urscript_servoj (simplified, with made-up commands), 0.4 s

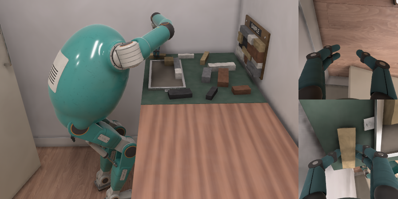R joints 131 4 -78 52 97 -89 -155, 480 207 828, 0 0 -100, -63 -78 0, 32, tips 0 -26 146, 12 24 147, -12 24 147. L joints 24 -9 120 54 18 -45 -63, -118 397 248, -3 7 -100, -48 -88 -5, 40, tips 0 29 146, 12 -28 147, -12 -28 147. Torso joints 331. Base. Camera -384 -1371 1484, 39 78 -49, 88 -46 -3
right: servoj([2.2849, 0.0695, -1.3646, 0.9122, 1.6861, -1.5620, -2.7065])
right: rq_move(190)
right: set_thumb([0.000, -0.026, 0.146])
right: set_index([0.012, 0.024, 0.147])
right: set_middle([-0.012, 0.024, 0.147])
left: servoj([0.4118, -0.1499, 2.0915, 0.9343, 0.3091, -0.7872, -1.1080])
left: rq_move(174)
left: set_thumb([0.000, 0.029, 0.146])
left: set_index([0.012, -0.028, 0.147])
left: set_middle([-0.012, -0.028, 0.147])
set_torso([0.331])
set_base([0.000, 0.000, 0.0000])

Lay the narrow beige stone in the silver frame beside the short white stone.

right: servoj([2.3197, 0.1013, -1.3302, 0.9424, 1.7010, -1.6033, -2.6594])
right: rq_move(224)
right: set_thumb([0.000, -0.001, 0.135])
right: set_index([0.012, 0.003, 0.140])
right: set_middle([-0.012, 0.003, 0.139])
set_base([0.000, 0.000, -0.0002])
